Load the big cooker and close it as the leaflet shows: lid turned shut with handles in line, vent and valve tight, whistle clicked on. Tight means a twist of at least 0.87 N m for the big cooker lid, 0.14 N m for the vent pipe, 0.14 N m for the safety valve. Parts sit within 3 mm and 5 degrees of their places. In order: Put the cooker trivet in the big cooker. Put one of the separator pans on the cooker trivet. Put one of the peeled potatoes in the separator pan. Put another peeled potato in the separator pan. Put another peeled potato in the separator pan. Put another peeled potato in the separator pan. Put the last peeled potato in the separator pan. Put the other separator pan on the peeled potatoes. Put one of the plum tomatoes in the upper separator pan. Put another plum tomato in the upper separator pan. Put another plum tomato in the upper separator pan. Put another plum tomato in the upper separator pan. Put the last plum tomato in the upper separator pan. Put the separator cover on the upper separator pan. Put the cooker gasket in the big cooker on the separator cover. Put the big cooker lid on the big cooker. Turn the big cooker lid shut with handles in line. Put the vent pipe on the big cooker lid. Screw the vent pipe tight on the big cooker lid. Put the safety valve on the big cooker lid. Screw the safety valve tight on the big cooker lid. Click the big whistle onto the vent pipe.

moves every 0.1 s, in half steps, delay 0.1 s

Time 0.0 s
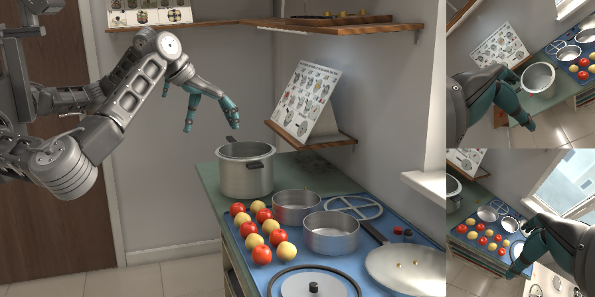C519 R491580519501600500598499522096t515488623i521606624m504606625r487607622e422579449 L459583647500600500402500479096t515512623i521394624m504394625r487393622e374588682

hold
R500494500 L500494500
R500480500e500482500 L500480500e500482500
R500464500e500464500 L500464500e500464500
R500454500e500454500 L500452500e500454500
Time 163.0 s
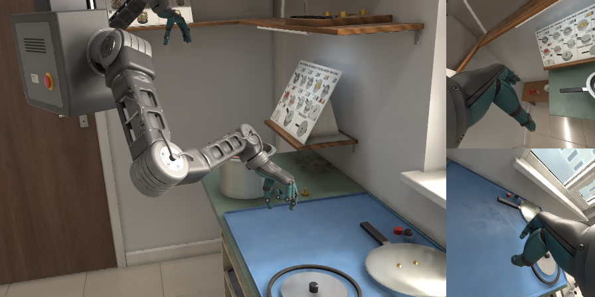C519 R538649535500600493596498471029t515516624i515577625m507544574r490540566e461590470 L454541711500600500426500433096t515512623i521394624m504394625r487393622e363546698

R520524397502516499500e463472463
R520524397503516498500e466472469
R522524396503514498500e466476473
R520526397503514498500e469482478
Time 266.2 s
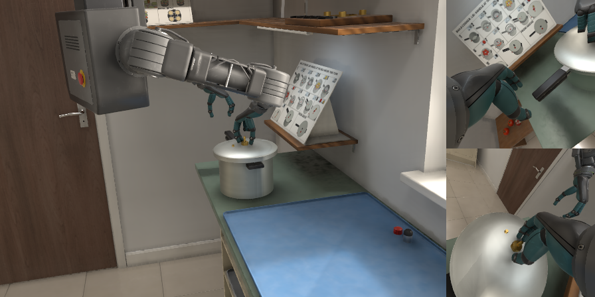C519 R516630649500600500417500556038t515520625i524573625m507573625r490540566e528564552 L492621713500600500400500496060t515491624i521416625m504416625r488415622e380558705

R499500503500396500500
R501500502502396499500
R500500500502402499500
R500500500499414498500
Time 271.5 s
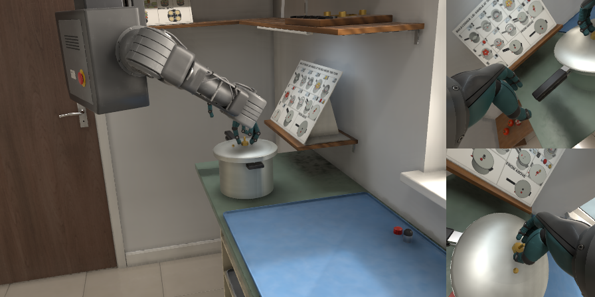C519 R516630649500600500600500497036t514521624i523571625m506572625r490541559e514579561 L492621713500600500400500496060t515491624i521416625m504416625r488415622e380558705

R500500500500496500500t501499500r500499506
R500500500500462500500t500501500e527488471
R500500500501420502500
R501502497501398502500r500500501e560470423
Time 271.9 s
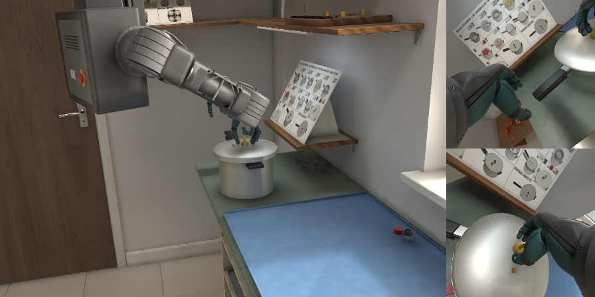C519 R516630650500600500597500526038t515520624i523573625m506573625r490540565e519577555 L492620713500600500400500496060t515491624i521416625m504416625r488415622e380558705

R499500498501394502500i500501500
R499498498503394501500e548460427
R499500498504394502500
R502500499502402503500
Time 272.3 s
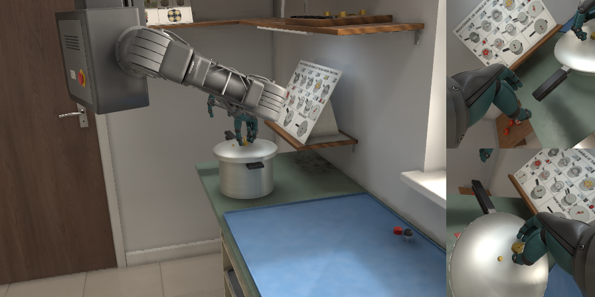C519 R516630649500600499558500581038t515520624i523573625m506573625r490540566e528571544 L492620713500600500400500496060t515491624i521416625m504416625r488415622e380558705

R500498500501410502500e529444482
R498496501501418502500
R503498501501428502500
R503500501502434503500
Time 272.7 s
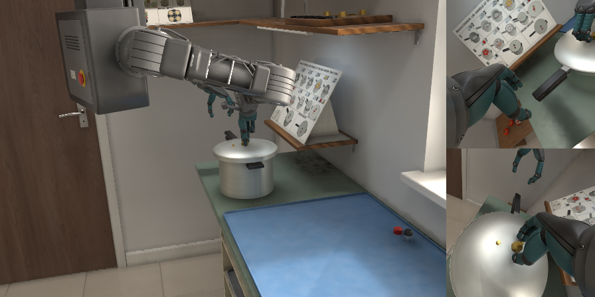C519 R516630649501600499491501600038t515520624i523573625m506573625r490540566e534559539 L492621713500600500400500496060t515491624i521416625m504416625r488415622e380558705

R501498502504436502500
R501498502503434501500
R498500501501430502500
R499498503501426502500e475532542
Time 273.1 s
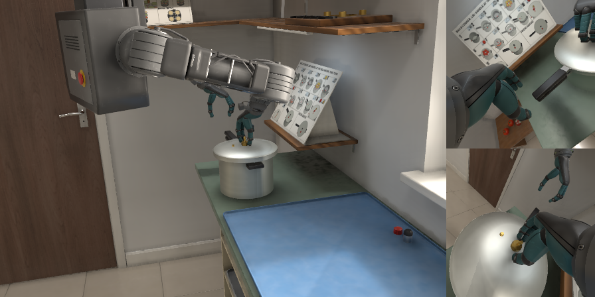C519 R516630649500600500445500584038t515520624i523573625m506573625r490540566e532561543 L492621713500600500400500496060t515491624i521416625m504416625r488415622e380558705

R500500500500414500500
R500502500502400499500
R499500503502394499500
R499498503500394500500
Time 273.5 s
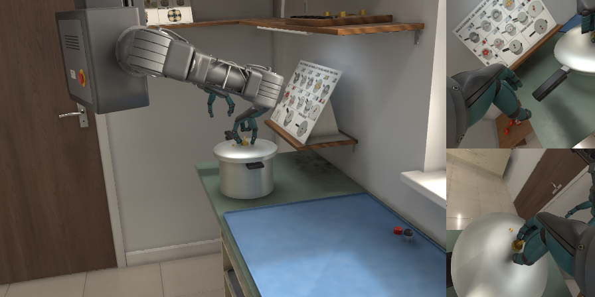C519 R516630649500600501404499529038t515520624i523573625m506573625r490540566e524564560 L492621713500600500400500496060t515491624i521416625m504416625r488415622e380558705

R500498500499400498500
R500500500501406497500
R502500499499434498500
R501498502498470497500
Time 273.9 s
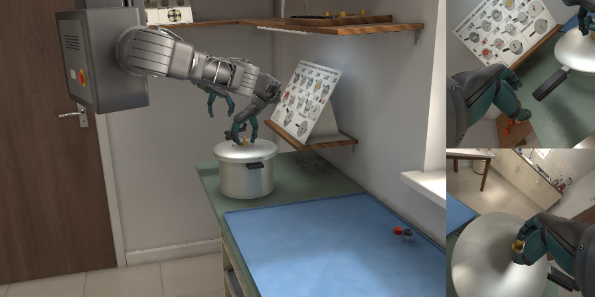C519 R516630649498600501405499469038t515520624i523573625m506573625r490540566e512561578 L492621713500600500400500496060t515491624i521416625m504416625r488415622e380558705

hold
hold
hold
hold
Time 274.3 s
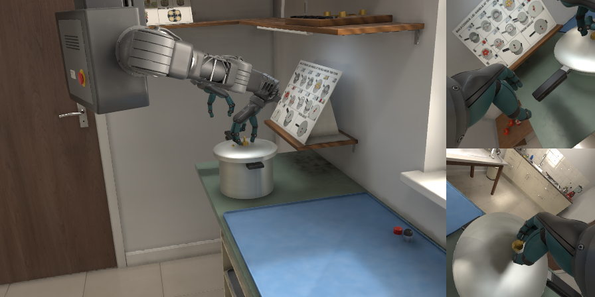C519 R516630649500600500407500462038t515520624i523573625m506573625r490540566e507559583 L492621713500600500400500496060t515491624i521416625m504416625r488415622e380558705

R502502499t500508500i500493500m500495500
Rt500510500i500490500
R500502500t500504500i500496500m500495500
Rt500503500i500502500m500495500
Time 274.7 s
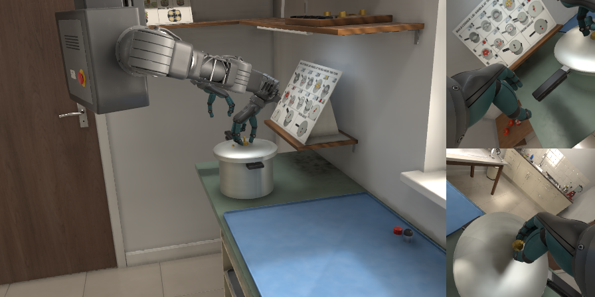C519 R516630649500600500407500462025t515528624i524568625m506568625r490540566e507559583 L492621713500600500400500496060t515491624i521416625m504416625r488415622e380558705

Rt501500500i500499500m500499500
Rt501505499i500495500m500498499r500501499
Rt501510498i499492499m500495498r500500497
R501502502500506500500t501511497i499492498m500494498r500500497
R503502501500536500500t501511497i499491498m500493498r500500497e544506457
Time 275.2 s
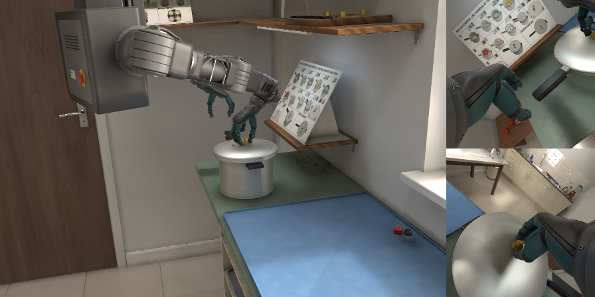C519 R516630649500600500407500463021t515531624i524567626m506567625r490540564e507559583 L492621713500600500400500496060t515491624i521416625m504416625r488415622e380558705

R502502499500570500500r500500497
R502502496500590500500i498490498
R502502499500602500500r500501497e574524382
R502502499500606500500
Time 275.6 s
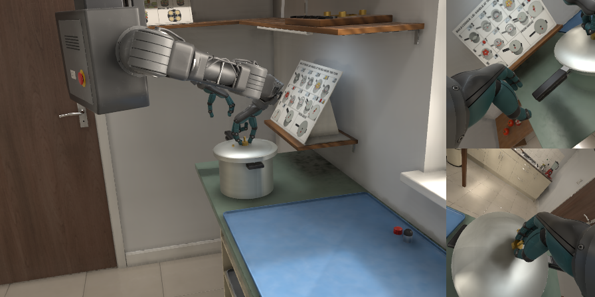C519 R516631649501600500401501514019t515532623i524567626m506565625r490540560e523563563 L492621713500600500400500496060t515491624i521416625m504416625r488415622e380558705

R500502500501608502500
R500502500501600502500r500501498e537498410
R500502500503584501500
R498502501502574499500t501511497i499493498m500498500r500501498
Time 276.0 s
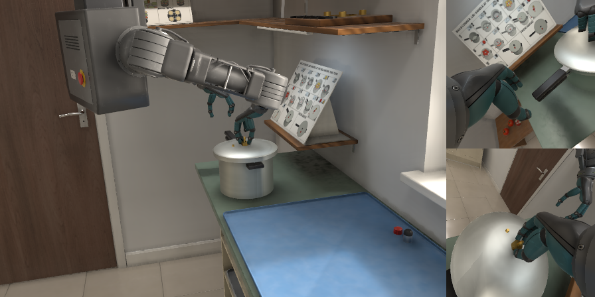C519 R516630649500600499437501577019t515531624i524566626m506563624r490542558e531563544 L492621713500600500400500496060t515491624i521416625m504416625r488415622e380558705

R498502501500572500500e512492464
R501502502501570502500
R499504503502566499500t502510497i499494498m500499499r500501499
R498504501500568500500t502509498i499495499m499500500
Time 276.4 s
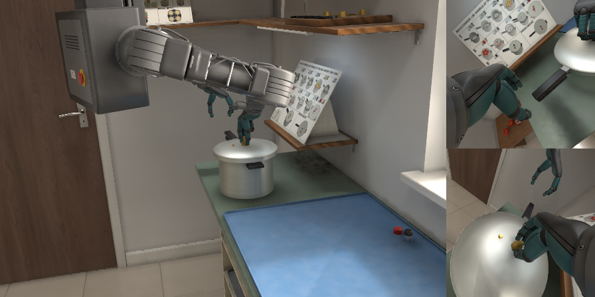C519 R516630649500600499484501599019t515530624i524565625m507563625r490543556e533562538 L492621713500600500400500496060t515491624i521416625m504416625r488415622e380558705

R499504503500576500500i499496499
R499504503502582499500t503512497i499495499
R499504503501592497500t503512497m500497499
R500504504499602498500i499496499e466546545
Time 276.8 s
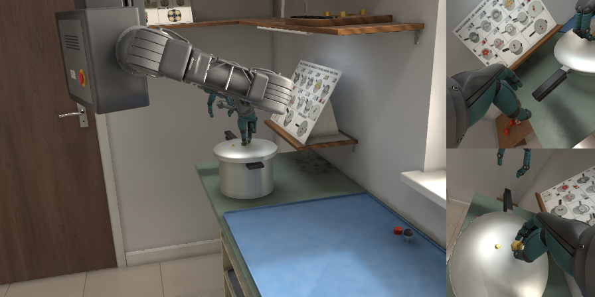C519 R516630649499600499531501595020t514529624i524565625m506563625r490543555e531567538 L492621713500600500400500496060t515491624i521416625m504416625r488415622e380558705

R500504504499606498500t504511497m500499499
R500504504500608496500t505510498i499498499m500501500
R500502504500608496500t505507499i499500500m500502501r500499501e443534583
R502502503500604496500r500499503
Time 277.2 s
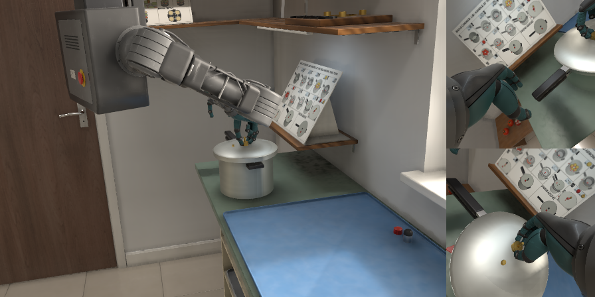C519 R516630649499600500593501538020t513528624i524564625m506563624r490543555e520578554 L492621713500600500400500496060t515491624i521416625m504416625r488415622e380558705

R502502503499572498500t506508498m500501500r500499503
R501502502499532498500t505509498i500498499r500499503
Rt505509498m500498499
Rt504510498i500497499
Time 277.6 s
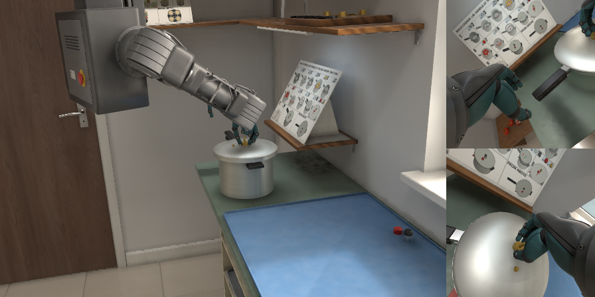C519 R516630649499600500600501497021t515528624i523564625m506565625r490542559e514580561 L492621713500600500400500496060t515491624i521416625m504416625r488415622e380558705

Rt504509498r500500499
Rt502504499i500499500m500499500
R505500502499498498500t500499500i500501500m500501500r500501500
R505500502500472500500t500497500i500503500m500503500r500500501
R503500501502438499500t500496500i500505500m500506500e542482453
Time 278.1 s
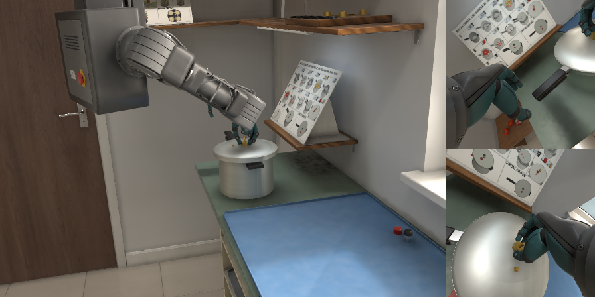C519 R516630649499600500600501497022t514527624i524564625m506565625r490542559e514580561 L492621713500600500400500496060t515491624i521416625m504416625r488415622e380558705

R501500497502420499500t501494500i500507500m500507500r500499503
R501500497500416500500t501495500i500506501r500499504
R500500500501414502500r500499505e542470437
R500498500501414502500t500499500
